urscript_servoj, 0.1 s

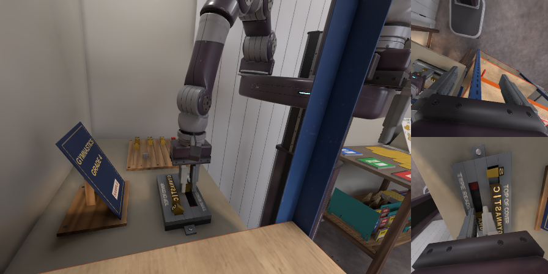R joints -21 51 41 71 0 18 129, 428 -46 891, -1 0 -100, 95 -30 -1, 17. L joints 5 4 20 142 0 14 -5, 269 209 1111, 0 0 -100, 0 100 0, 94. Torso joints 877. Base. Camera 672 307 1166, -60 -74 -30, -79 60 11
servoj([-0.3707, 0.8851, 0.7082, 1.2412, -0.0002, 0.3183, 2.2506]) # right
rq_move(209) # right
servoj([0.0915, 0.0784, 0.3411, 2.4783, -0.0036, 0.2395, -0.0880]) # left
rq_move(0) # left
set_torso([0.877])
set_base([0.000, 0.000, 0.0000])

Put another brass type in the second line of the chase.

servoj([-0.3717, 0.8830, 0.7131, 1.2438, -0.0024, 0.3053, 2.2535]) # right
rq_move(182) # right
set_base([0.000, 0.000, -0.0001])
